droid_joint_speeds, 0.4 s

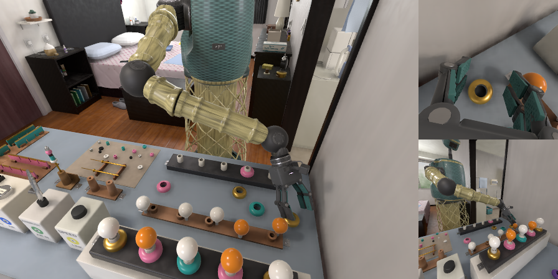R joints 77 10 76 84 36 52 74, 853 225 73, 62 29 -73, 42 -91 0, 68. Torso joints 785. Camera 1251 -50 656, -79 0 -61, 1 100 -1

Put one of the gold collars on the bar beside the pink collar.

[-0.06, -0.03, -0.02, -0.06, -0.06, -0.04, 0.02, 0.40, 0.000]
